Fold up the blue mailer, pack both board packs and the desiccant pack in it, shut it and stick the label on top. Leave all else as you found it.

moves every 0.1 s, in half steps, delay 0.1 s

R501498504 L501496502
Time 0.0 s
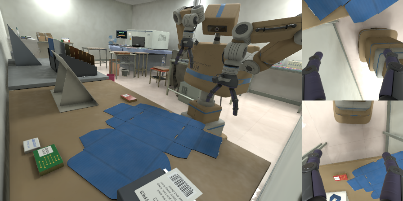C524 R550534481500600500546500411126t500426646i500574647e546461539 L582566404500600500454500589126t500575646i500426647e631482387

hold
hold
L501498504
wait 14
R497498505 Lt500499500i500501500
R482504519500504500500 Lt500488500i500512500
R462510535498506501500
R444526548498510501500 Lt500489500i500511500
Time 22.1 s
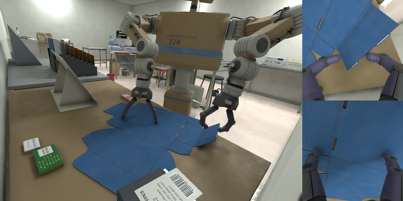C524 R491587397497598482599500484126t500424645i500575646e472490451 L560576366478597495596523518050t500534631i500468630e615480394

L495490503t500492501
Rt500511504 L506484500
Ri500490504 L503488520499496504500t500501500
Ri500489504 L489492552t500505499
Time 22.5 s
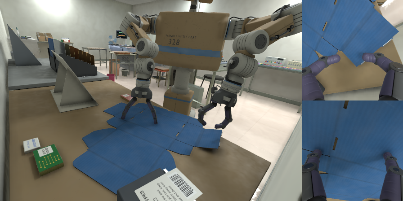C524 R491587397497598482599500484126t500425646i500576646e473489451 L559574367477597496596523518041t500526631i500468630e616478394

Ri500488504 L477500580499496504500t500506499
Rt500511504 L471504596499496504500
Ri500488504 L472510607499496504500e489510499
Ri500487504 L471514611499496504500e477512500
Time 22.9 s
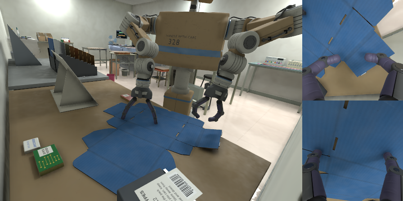C524 R491587397497598482599500484126t500425646i500576646e473489451 L555574382474596494594527521047t500532630i500468630e619479394

L474520616500494506500e468522502
Rt500512504i500487504 L478524615500494506500
L485534603500494508500
Rt500513504i500486505 L490544587499494511500
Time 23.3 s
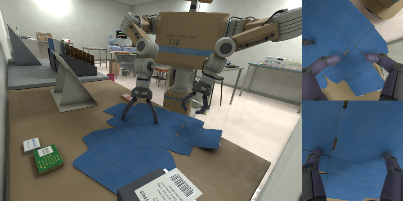C524 R491587397497598482599500484126t500424646i500576646e473490451 L549578405471595492592531524047t500532630i500468630e613483394

L497546567498496509500
L499542552498496509500
Rt500513504i500485505 L493538529498498509500
L488534509498500509500e504534507
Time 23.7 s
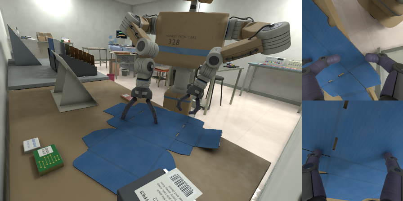C524 R491587397497598482599500484126t500425646i500576646e473490451 L547586419466593490589536526047t500532630i500468630e609495396

Rt500513504i500484505 L481522492e499516504
L477508483
Rt500514504i500483506 L481498482499500498500
L484492486501500496500
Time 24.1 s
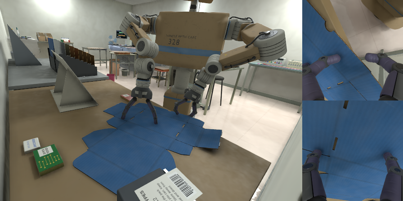C524 R491587397497598482599500484126t500424646i500576646e473489451 L544592419461591488588540527047t500532630i500468630e608499397

L487480489502500491500
Ri500482506 L492466492503500487500
Rt500515505 L490456486504502483500
Ri500481506 L486452477505502480500
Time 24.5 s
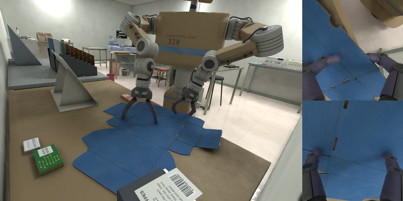C524 R491587397497598482599500484126t500425645i500576646e473489451 L541590417465593490589536527048t500533630i500468630e604495397

L481450468504502484500
L475452459502502491500t500496498
Ri500480506 L471460454501504496500t500495498
L470470448499504498500e485472504
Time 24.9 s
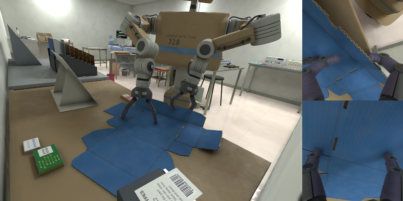C524 R491587396497598482598500482126t500425646i500576646e473490451 L538580411476597493593525527051t500536631i500468630e599486397

Rt500516505 L469486446498504501500t500495499
Ri500479506 L469498446498504501500
L473508453500504500500t500496500
L478512462
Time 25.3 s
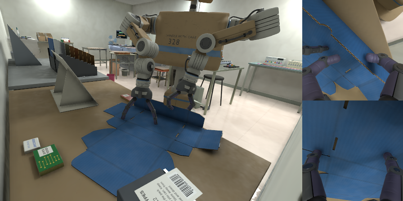C524 R491587396497598482598500482126t500425646i500576646e473490451 L533577400477597494594524524048t500533630i500468630e596483398

L485510475498502501500
Ri500478506 L490506484t500497499
Rt500517506 L496496493
L499484498
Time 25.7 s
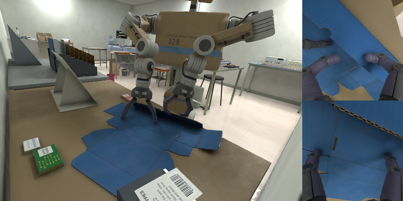C524 R491587396497598482598500482126t500424645i500575646e473490451 L530579394477597495594524523046t500531630i500468630e593485399

Ri500478506 L499470496t500499500
Ri500477506 L497460490t500500501
L493464479
L488474470
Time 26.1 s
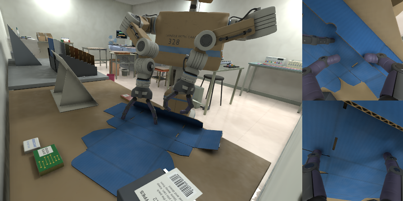C524 R491587396497598482598500482126t500424646i500575646e473490451 L530574393477597494594524523046t500530630i500468630e594482398

Rt500517505 L491488480t500501501
Ri500477506 L496494493
Lt500502500
Ri500476506
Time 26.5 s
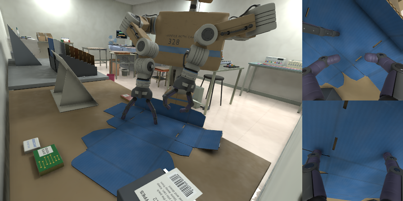C524 R491587396497598482598500482126t500424646i500575646e473489451 L528571389477597494594524523046t500531631i500468630e593480399

hold
hold
R500508506t500515502i500481503
R499496502t500515501i500483501
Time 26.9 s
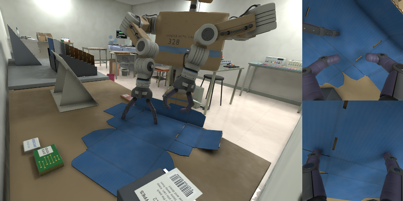C524 R491587396497598482598500483126t500425646i500574646e473489451 L528571389477597494594524523048t500533630i500468630e593480399

R501490502t500512500i500487500
R499484504t500509499i500490499 L499496502501502502500
R492478510t500506499i500490499 L491496504498512509500
R483476515t500505500i500489500 L481498507496520516500e511502493
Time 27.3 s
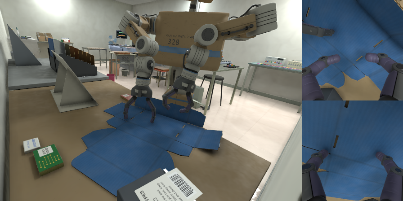C524 R491585396497598483599500484101t500440646i500557647e472488451 L527571389475597495594525521048t500533630i500468630e593480399

R474480521499506498500t500506500i500488500 L477498506494524518500
R467484525501512496500t500507500i500488495 L474498505495526520500
R464490528500520494500t500508500i500488491 L476500502495528522500
R464496530500528492500t500508500i500487485e456496520 L478500502495528522500
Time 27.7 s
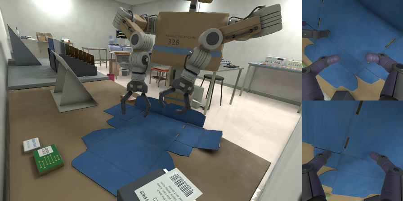C524 R486582399498598483598499479082t500446646i500545646e464484453 L522571389464593496593536506048t500533630i500468630e597481397

R463500534499532490500t500508497i500496493 L480500503495528522500
R463498534499532490500t500508494i500497493 L481498505495526522500
R463498534499534490500t500508491i500498496 L480498503495526522500
R465498534499534490500t500508491 L480500503495526520500
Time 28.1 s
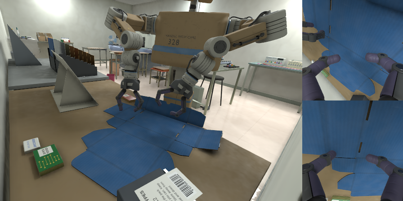C524 R477581406501598482589491456059t500458642i500534633e453484458 L517571390448585503584552483048t500533630i500468630e602484396

R466500536499532490500t500504494 L484500502495526520500
R466500536499532490500t500503496 L485502504495526520500
R467500533499534490500t500502496 L483506505496522517500
R469498531499532490500t500503495 L483516505497516513500
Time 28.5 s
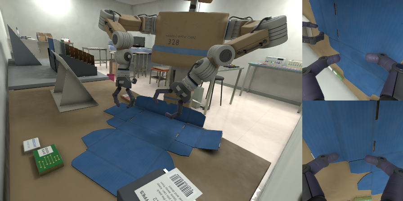C524 R469582413504598481575485435050t500465634i500531630e442485465 L512571390438578510571561466048t500533630i500468630e604489396

R469500533499532490500t500505500i500493498 L485526504
R469500533499532490500t500500501i500501500 L489532505
R469500531499534490500t500501500i500499500e472504534 L493530504
R470500528499532490500t500499498i500504501e475502531 L495526503
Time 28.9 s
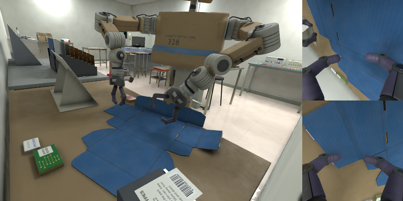C524 R463582418506598480558480421043t500468632i500528629e434487473 L509577390435575513567564462048t500533630i500468630e601494397

R472500526499532490500t500500498i500502501 L501524502
R473502524499530490500 L502526501
R478512518498518494500 L502522501
R482524517 L503522503
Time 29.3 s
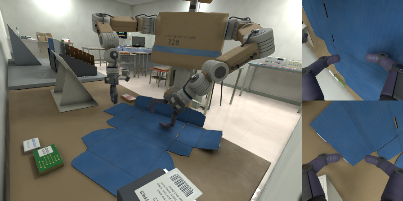C524 R456583424509597477535476409047t500468630i500531631e428488481 L508583390435575513567564462047t500532630i500468630e599499399

R485526512 L503526503
R487524507 L501530504
R494520502 Lt500506503
R501516498 Lt500508504
